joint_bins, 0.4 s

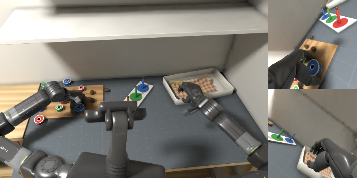R joints 100 67 -71 116 -125 33 -142, 627 -197 107, 54 30 -79, 69 38 61, 30, tips 15 24 124, 21 69 125, 4 69 125, -13 70 122, -28 72 109. L joints 100 77 -68 120 78 -71 30, 516 315 24, 0 0 -100, -97 23 0, 69, tips 15 -4 124, 23 -89 125, 6 -88 125, -10 -40 66, -21 -39 59. Torso joints 98. Base. Camera -198 -105 855, 73 14 -67, 19 -98 1

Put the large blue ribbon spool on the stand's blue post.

128 128 128 128 128 128 128 80 128 128 128 128 128 128 128 128 128 128 128 128 128 128 128 128 128 128 128 128 128 128 142 128 122 128 129 135 128 128 135 128 128 128 128 128 128 128 128 128 128 128
